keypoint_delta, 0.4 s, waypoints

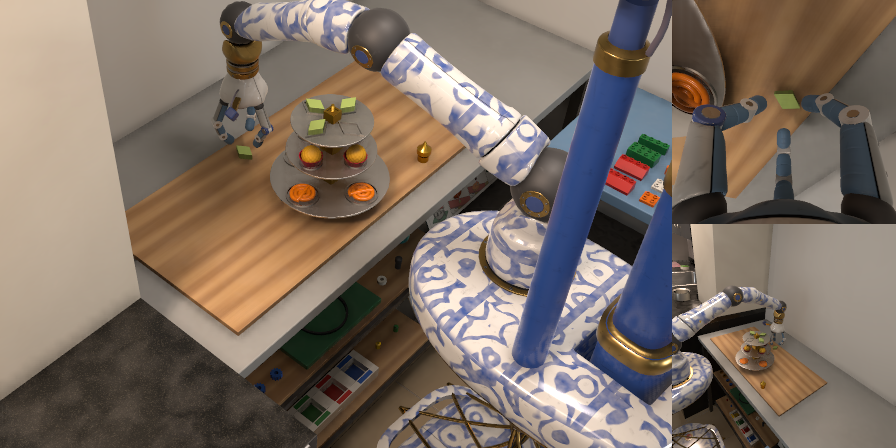R -138 1119 1368, 0 100 -1, -77 1 64, 45, tips 0 -30 146, 27 16 147, -26 15 146. Base. Camera 1188, 3 71 71, 100 -4 0

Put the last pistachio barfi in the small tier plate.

R501542500502500498495500504t500501500i500500500m500500500 B500500500
